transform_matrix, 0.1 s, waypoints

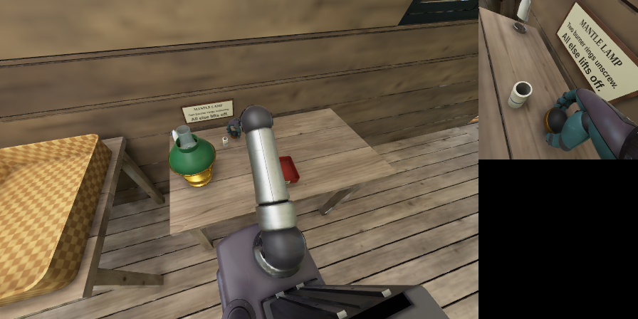R 747 -60 23, 0 0 -100, 81 58 0, 47, tips 15 14 125, 24 76 125, 6 76 125, -10 42 56, -22 42 51. Base. Head -17 52. Camera 16 131 730, 59 -18 -79, -29 -96 0
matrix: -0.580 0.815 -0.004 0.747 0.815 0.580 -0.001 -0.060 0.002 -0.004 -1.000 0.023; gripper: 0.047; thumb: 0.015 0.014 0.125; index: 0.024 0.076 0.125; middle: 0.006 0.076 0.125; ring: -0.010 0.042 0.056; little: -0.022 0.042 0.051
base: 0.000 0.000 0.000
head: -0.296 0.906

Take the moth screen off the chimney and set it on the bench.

matrix: -0.579 0.815 -0.002 0.746 0.815 0.579 -0.002 -0.060 0.000 -0.003 -1.000 0.019; gripper: 0.033; thumb: 0.015 0.015 0.125; index: 0.024 0.076 0.126; middle: 0.006 0.075 0.125; ring: -0.010 0.041 0.057; little: -0.021 0.041 0.052
head: -0.295 0.905
